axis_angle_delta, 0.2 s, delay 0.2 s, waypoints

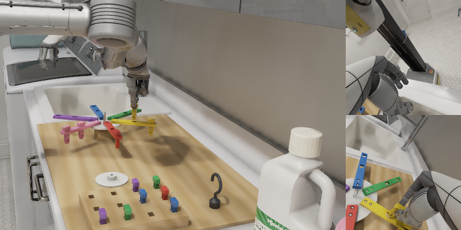R 636 -27 146, 1 1 -100, 56 83 2, 2, tips 16 37 134, 18 62 135, 7 49 68, -11 47 60. L 444 485 186, 0 0 -100, 73 68 0, 38, tips 14 -23 134, 26 -77 136, 7 -77 136, -11 -43 71. Base. Camera 146 -1330 541, 42 86 -30, 90 -42 4

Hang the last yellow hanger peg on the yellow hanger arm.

right position: 0.0 0.1 -0.2; rotation: -0.95 0.28 -0.15 0.1; gripper: 0.0; thumb: 0.1 1.0 -0.3; index: 0.2 -1.0 -0.4; middle: 0.0 -0.1 0.0; ring: 0.0 -0.1 0.0
left position: 0.0 0.1 0.0; gripper: 3.8; thumb: 0.0 0.0 0.0; index: 0.0 0.0 0.0; middle: 0.0 0.1 0.0; ring: 0.0 0.0 0.0
base: 0.0 0.0 0.0
